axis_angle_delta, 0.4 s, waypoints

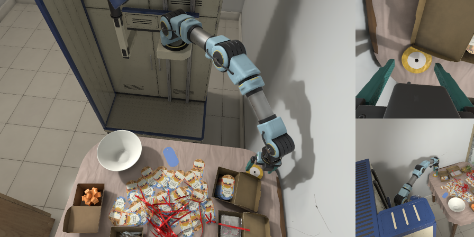R 591 -720 49, 0 2 -100, -100 0 0, 80. Camera 297 -1105 1003, -7 53 -85, 99 13 0

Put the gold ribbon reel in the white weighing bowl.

position: 0.0 0.0 -0.4; rotation: -0.76 -0.59 0.28 0.2
